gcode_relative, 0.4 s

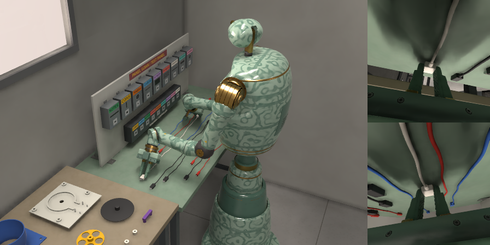R 423 -330 21, -1 -65 -76, 100 -1 0, 20. L 426 349 22, 0 64 -77, -100 0 0, 20. Base. Camera -443 1725 1290, 37 -78 -51, -90 -43 0

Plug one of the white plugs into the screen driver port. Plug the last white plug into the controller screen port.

T1 G91 G1 X0.5 Y3.1 Z52.7 A0.0 B0.0 C0.0 S0.5
T2 G91 G1 X-0.5 Y-3.1 Z52.4 A0.0 B0.0 C0.0 S0.3
